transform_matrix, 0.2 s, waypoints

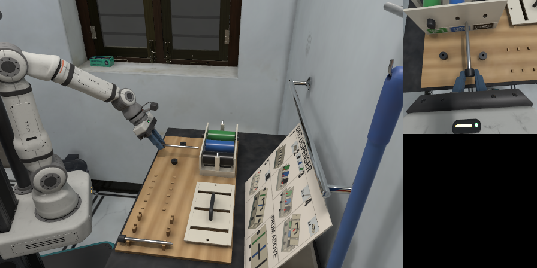R 471 28 897, 51 -23 -82, -40 -91 1, 21. Base. Camera 337 -988 1551, 24 82 -51, 96 -28 0
matrix: 0.756 -0.404 0.515 0.471 -0.330 -0.915 -0.233 0.028 0.565 0.006 -0.825 0.897; gripper: 0.021
base: 0.000 0.000 0.000

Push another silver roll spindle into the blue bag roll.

matrix: 0.757 -0.401 0.516 0.480 -0.330 -0.916 -0.228 0.047 0.564 0.002 -0.826 0.896; gripper: 0.010
